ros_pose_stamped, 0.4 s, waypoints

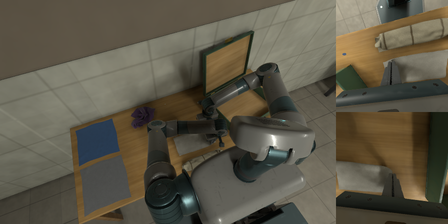R 460 -182 53, -9 -2 -100, -9 -100 3, 3. L 355 -173 54, 8 -4 -100, 9 100 -3, 2. Base. Camera 5 231 1168, 51 -17 -84, -37 -93 -4
right_pose: {position: {x: 0.4604, y: -0.1818, z: 0.0530}, orientation: {x: 0.998, y: -0.045, z: -0.043, w: 0.013}}
right_gripper: {position: 0.0028}
left_pose: {position: {x: 0.3552, y: -0.1728, z: 0.0541}, orientation: {x: 0.045, y: 0.998, z: -0.017, w: 0.041}}
left_gripper: {position: 0.0019}
base: {forward: 0.0000, left: 0.0000, turn_left: 0.000}

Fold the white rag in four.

right_pose: {position: {x: 0.4578, y: -0.2054, z: 0.0250}, orientation: {x: 0.999, y: -0.045, z: -0.028, w: 0.001}}
right_gripper: {position: 0.0033}
left_pose: {position: {x: 0.3532, y: -0.1968, z: 0.0261}, orientation: {x: 0.045, y: 0.998, z: -0.001, w: 0.032}}
left_gripper: {position: 0.0030}
